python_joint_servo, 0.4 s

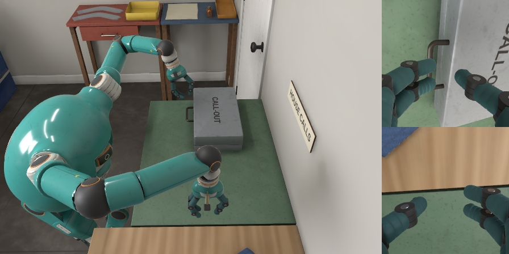R joints 143 65 -106 83 -63 85 32, 580 -215 156, 0 -1 -100, -99 -16 0, 40, tips 0 -29 145, 12 28 147, -12 28 147. L joints 147 129 -100 132 -81 83 44, 395 403 152, 35 -6 -93, 92 21 33, 20, tips 0 19 146, 12 -18 147, -12 -18 146. Torso joints 355. Base. Camera 649 -796 1014, -14 74 -66, 98 17 -2
right.servo_j([2.499, 1.143, -1.852, 1.448, -1.102, 1.487, 0.565])
right.gripper.move(0.040)
right.move_thumb(0.000, -0.029, 0.145)
right.move_index(0.012, 0.028, 0.147)
right.move_middle(-0.012, 0.028, 0.147)
left.servo_j([2.570, 2.259, -1.739, 2.303, -1.415, 1.453, 0.776])
left.gripper.move(0.020)
left.move_thumb(0.000, 0.019, 0.146)
left.move_index(0.012, -0.018, 0.147)
left.move_middle(-0.012, -0.018, 0.146)
torso.move(0.355)
base.move(0.000, 0.000, 0.000)

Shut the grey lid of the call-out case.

right.servo_j([2.500, 1.144, -1.852, 1.450, -1.102, 1.487, 0.567])
right.move_thumb(0.000, -0.029, 0.146)
right.move_index(0.012, 0.029, 0.147)
right.move_middle(-0.012, 0.027, 0.147)
left.servo_j([2.561, 2.091, -1.613, 2.073, -1.331, 1.724, 0.685])
